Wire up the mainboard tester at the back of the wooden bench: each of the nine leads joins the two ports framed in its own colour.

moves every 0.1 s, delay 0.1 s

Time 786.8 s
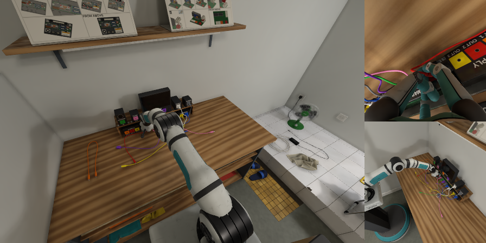C543 R430707455480589541462454580031t500528600i504498644m513516647r487516647l495498645e488598354

Ri500502499m497501500r503500499l503503497
Ri498507498r504500499l505508496
Ri495511496m497501500r504501499l507513494
Ri493514494r504502500l508517493
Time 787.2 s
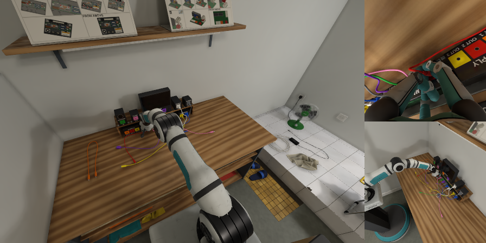C543 R429707456480589541462454580030t500528600i507495646m512516647r488516646l494494645e488599354

hold
hold
R500495503
Ri496495498m500499499r501499499l503497498
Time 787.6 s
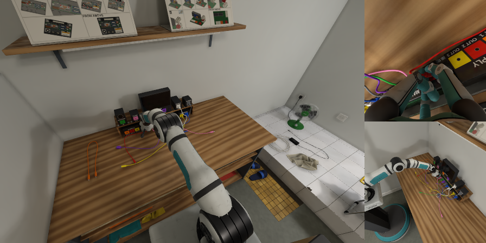C543 R430707456480589541462454580031t500528600i507503645m512517647r488517647l494501645e488599354

R500496502i493491497m500498499l505495497
Ri490489495r501498499l507493495
R501498500i488492493m498500499r503500500l507497495
R501499500i495501497m497502499r503502500l504502497
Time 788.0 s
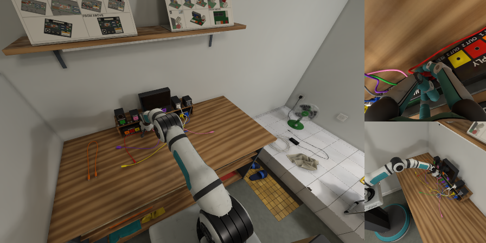C543 R429707456479588542462453580029t500528600i506495645m513515646r487515646l494495645e488600354

R501500499i498506498m497504500r504504501l503506498
hold
hold
hold
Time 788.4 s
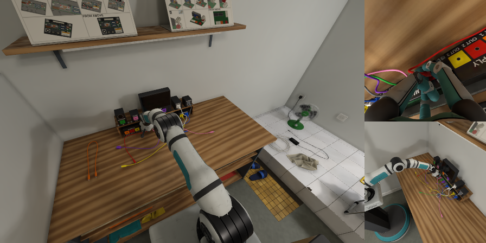C543 R429707456479588542462453580030t500528600i506495645m512516646r488516647l493496645e488599354

Ri509499502m499500501r500500499l492498502
Ri513498502m499500502l488497502
Ri512498500l488497501
R501499500i510497501m498502502r502501500
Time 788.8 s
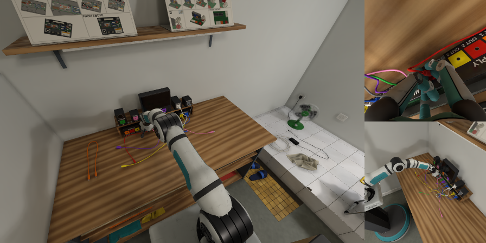C543 R429707456479588542462453580030t500528600i512496646m513516647r487516646l488496646e488599354

Ri504498500r503502500
Ri502499501m497503499r504503501l498499501
Rm496503497r505504501l496499502
hold
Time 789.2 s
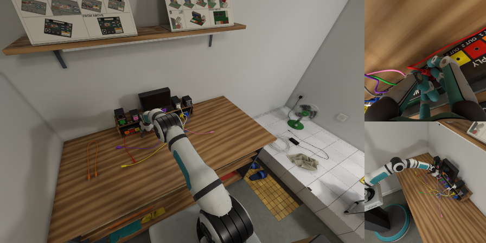C543 R429707456479588542462453580030t500528600i520493646m512516648r487515646l482494646e488600354

hold
Ri499500500m500501501r500501499l498499501
Rl497498501
Rm501501503r501501499l496497501
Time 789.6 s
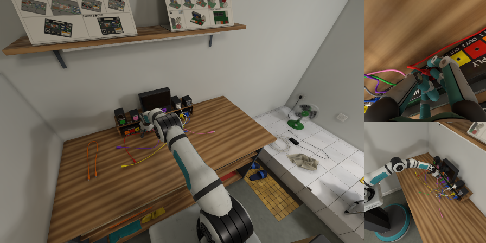C543 R429707456479588542462453580030t500528600i520493647m512516646r488516647l482494646e488600354

Rm500502502l495497501
Rm500503502r502503500l494498502
Rr502504501
R502499499
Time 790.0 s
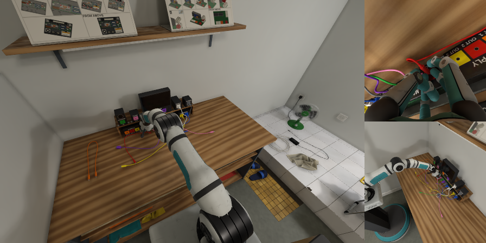C543 R429707456479588542462453580029t500528600i519493647m512516648r488515646l481493646e488599354

R503499497
R504499493498500499500m500500498r500500501l501500500
R505499487495500498500r499499501l501500500
R504499482492500496500
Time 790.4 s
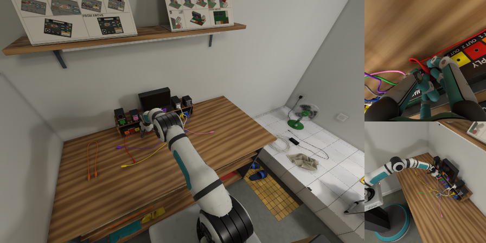C543 R430707454480589540461455581031t500528600i519493647m512517648r489518647l479493647e488598354

R502500483490500495500
R500500490
hold
hold
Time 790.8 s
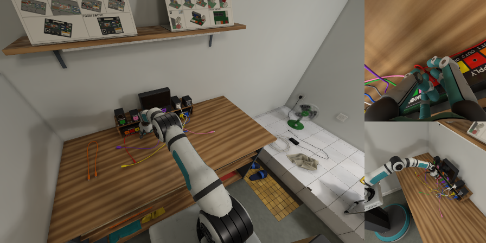C543 R431707448485594531459465584030t500528600i519493647m512517646r488516647l481494647e487598353

Rr500500499
hold
hold
R501499499
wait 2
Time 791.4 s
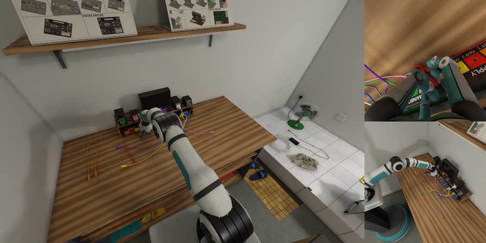C543 R431707448485594531459465585030t500528600i519493647m512517646r488516646l481494647e487598353

Ri496502500m502503500r498503500l504501500
hold
hold
hold
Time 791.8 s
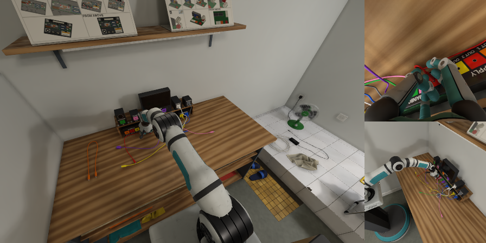C543 R430707448485594531459465585034t500528600i516495647m514519646r486518646l483494647e487598353

hold
hold
hold
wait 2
R503495500505500502500t500499499
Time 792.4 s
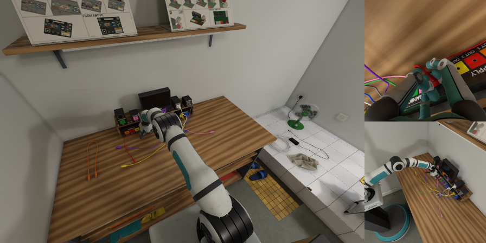C543 R431707448485594531459465585035t500528600i515495647m514519646r486519646l485495647e487598353

R505493501510500504500
R505492505512500506500
R504495510512500506500
R503500509512500505500t500501501
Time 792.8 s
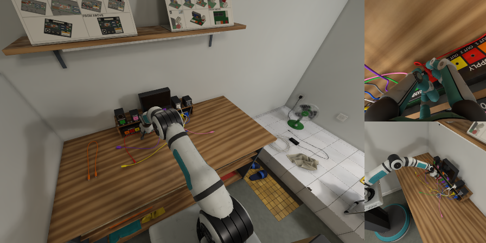C543 R431706449481590540461456581034t500528599i515495647m514519646r486519646l485495647e489592352

R501504504511500505500
R499505500508499504500
R499505500504499502500
R500506501
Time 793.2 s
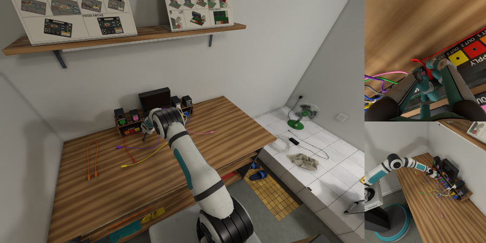C543 R431706453474580554465440572035t500528600i515495647m514519646r486519646l485495647e489591352

R500505502
R501503501t500499499
hold
R501500499
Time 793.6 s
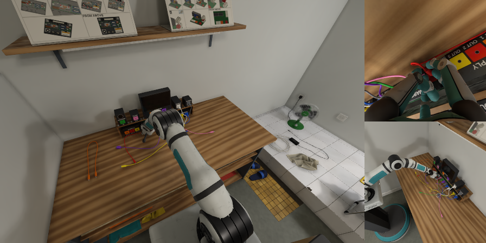C543 R431709453473579555465439571035t500528599i515495647m514519646r486519646l485495647e489593352

hold
Rt500500501
hold
hold
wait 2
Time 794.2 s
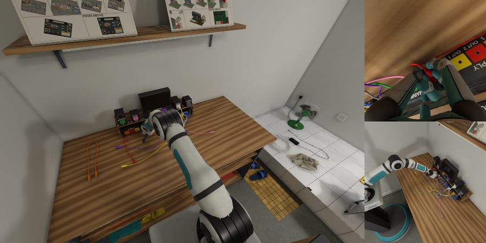C543 R431709453473579555465439571034t500528600i515495647m514519646r486519646l485495647e488593352

Rt500500499
hold
Rt500500499
hold
R501500500
Rt500500501
hold
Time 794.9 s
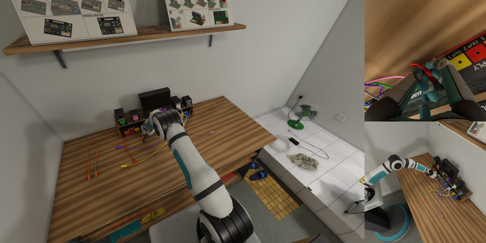C543 R431709454473579555465439571034t500528599i515495646m514519646r486519646l485495647e488594352

hold
Ri495501500m497496501r503496501l505502500
Rm497496500r503496500
Rt500500499m497496500r503496500
Ri495502499m497496500r503496500l505502499
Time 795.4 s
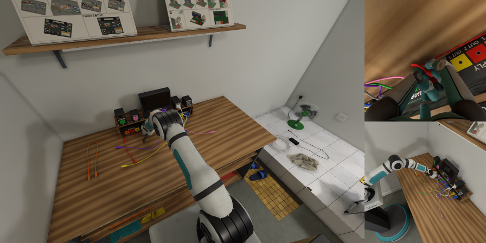C543 R431710454473579555465439571031t500527600i513496647m513517647r487517647l487496647e488594353

Ri495502498m497496500r503496500l505502498
Ri495502499r503496500l506502498
Rt500500501i494502499m496497500r504497500l506503498
Rm495497499r505497499
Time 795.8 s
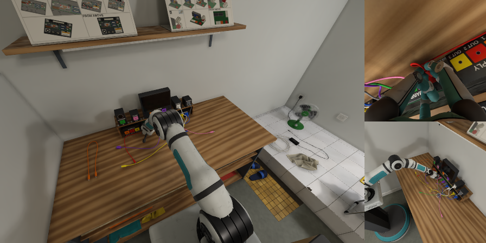C543 R431709454473579555465439571027t500528599i510497647m512515648r489514648l490497647e488594353

Ri492503496m494497499r506496498l508503496
Ri490504494m492495496r508494496l510504494
Ri491504495m490494495r509493495
hold
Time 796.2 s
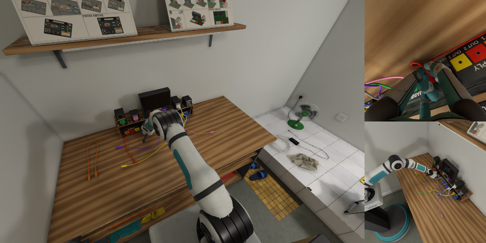C543 R431710454473579555465439571026t500528600i509497648m511514649r490514649l491497648e488594353

hold
R502498500497501499500
R501496500493501497500
R500495500491500496500t500500499i498501498m496497497r501499498l504501497
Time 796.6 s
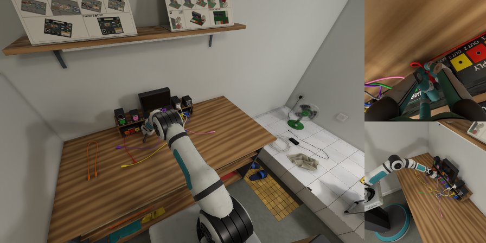C543 R431709454474580554465440572024t500528600i509497648m511513648r491512648l492498647e488594353

R500494500491499496500t500501500i501500499m495498497r501501499
R501494501491500496500t500500501i503500500m495499497r502502499l502500498
R500494501491500496500i501501499m493498497r504501498
R500495501491500496500i499502498m491498496r505500498l503501498
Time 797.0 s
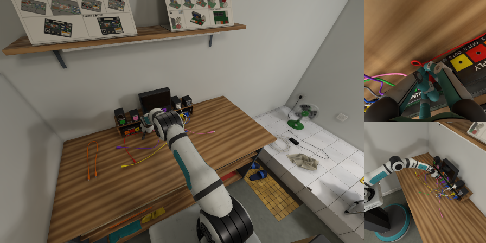C543 R431708454479588543461453579024t500528600i508497647m511512647r490513647l494498645e488597354

R500494501491500496500i496503497m489497495r506498497l503501498
R501494501491500496500
R501495502491500496500t500500499i497501500m496499499r504497500l501501501
R501496501494500497500t500500498i495501499m494498498r505497499l501502500
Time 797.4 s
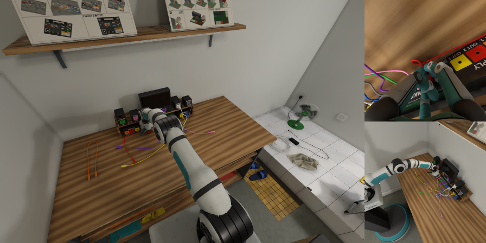C543 R431706454485594530459467585024t500528600i508498645m510512647r490513647l494497645e488604355

Rm493498498l502503500
Ri497501499m491497497r508497497
Rt500500501i499500499m490497497r510496496l502501499
Rm489497496r511497495l502501498
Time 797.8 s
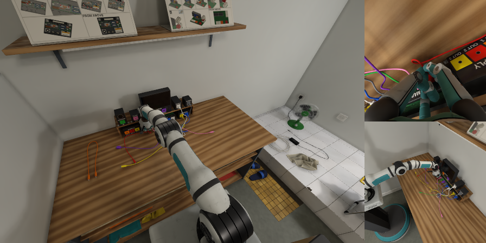C543 R431706454488596525458473586023t500528598i506498646m510512647r489512648l493498647e488610356

hold
Ri499501499m498500498r503500498
Rr503501498l501501499
Rr505501498
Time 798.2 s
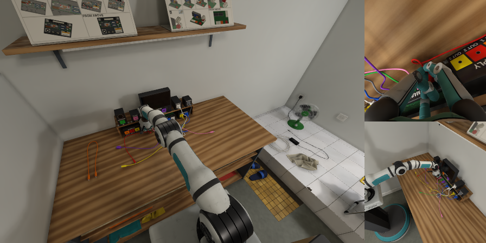C543 R431706454488596525458472586023t500528600i507497646m510511648r490512648l493497646e487610356

Ri505499501m502503500r500505500l496499501
Rt500500499m503504500r499506500l495499501
Rr496503500
Ri505498501m503504500r495503500l495498501
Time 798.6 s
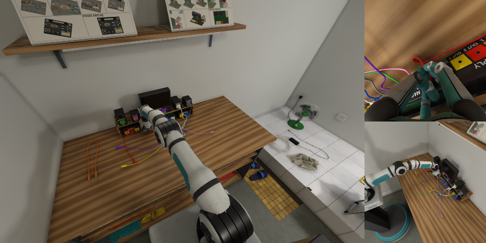C543 R431706454488596525458472586026t500528599i509497646m511514647r491516647l491497647e487610356

Ri505498500m502504500r496502500l495498500
Rt500500501
hold
Rm501502500l499500500
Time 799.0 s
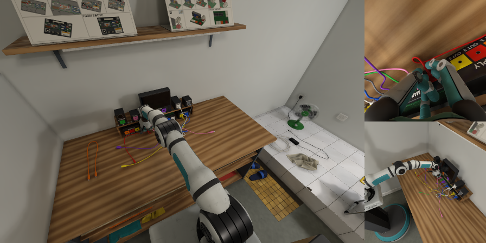C543 R431706454488596525458472586033t500528599i514495647m514518647r486519647l485495647e487610356

Rr500501500
Rm500501500
Rt500500499
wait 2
R502501499505500502500
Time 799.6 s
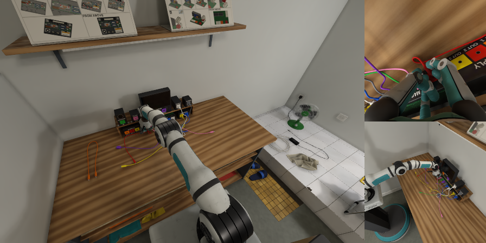C543 R431706454488596525458472586035t500528599i516495647m514520647r486520647l484495647e487610356

R502504498509500504500t500500501
R502504496511500506500
R502504497511501506500
R502504497511501505500
